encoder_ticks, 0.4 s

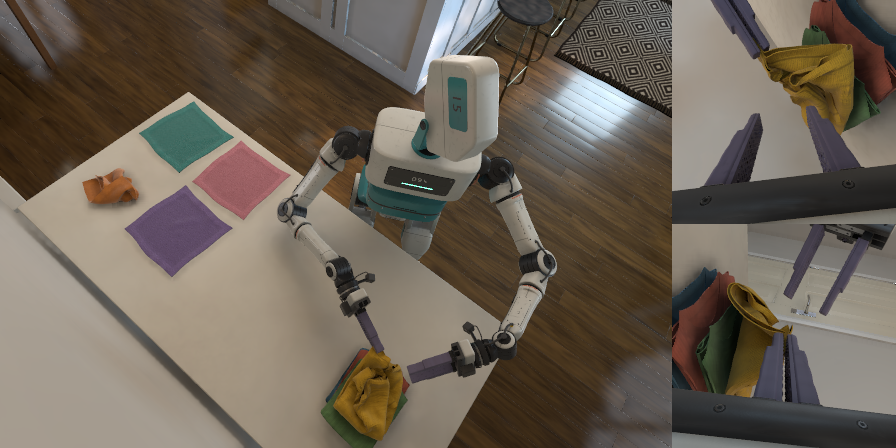R joints 34 30 -41 105 -152 27 -75, 629 -28 951, 78 61 -10, 6 9 99, 4. L joints 69 37 -64 68 -51 42 -170, 682 74 971, 43 -86 -27, 13 36 -93, 55. Torso joints 284. Base. Camera 905 -203 2128, -48 -1 -88, -19 98 9
2437,2385,1583,3244,315,2353,1195,4,2828,2466,1323,2820,1470,2529,118,55,284,0,0,2048

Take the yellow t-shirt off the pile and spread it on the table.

2436,2385,1584,3245,315,2352,1196,2,2852,2485,1293,2857,1431,2514,149,40,284,0,0,2048
